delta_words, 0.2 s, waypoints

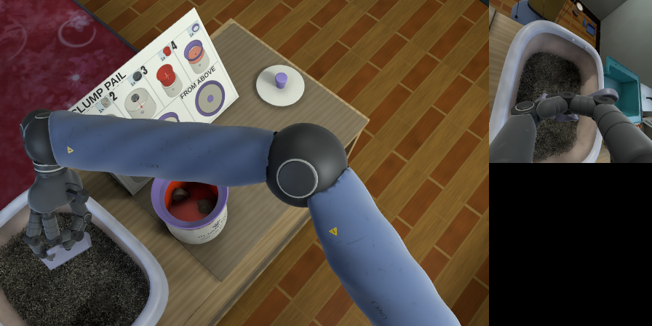R -373 951 224, -1 77 -64, -52 -55 -65, 0, tips 0 -3 165, 15 -26 119, -15 32 178. Base. Camera 1173, 0 92 40, 100 0 0

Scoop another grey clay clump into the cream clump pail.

R left 7 down 26 away 4 tipaway 2 tipleft 1t500506497i500500500m500483495 B500500500
